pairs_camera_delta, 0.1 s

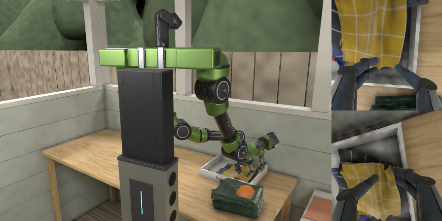R 569 350 1748, 2 90 43, 71 29 -64, 34, tips 0 -26 145, 12 25 147, -12 25 147. L 471 377 1658, 2 90 43, 71 29 -64, 34, tips 0 26 145, 12 -25 147, -12 -25 146. Base. Camera 1659, -2 -97 -25

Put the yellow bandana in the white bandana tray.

R: position x=+1 y=-10 z=-4 thumb thumb_x=+0 thumb_y=+0 thumb_z=+0 index index_x=+0 index_y=+0 index_z=+0 middle middle_x=+0 middle_y=+0 middle_z=+0 | L: position x=-3 y=-15 z=-3 grip=+1 thumb thumb_x=+0 thumb_y=+0 thumb_z=+0 index index_x=+0 index_y=+1 index_z=+0 middle middle_x=+0 middle_y=+0 middle_z=+0 | base forward=+0 left=+0 turn_left=+0.0
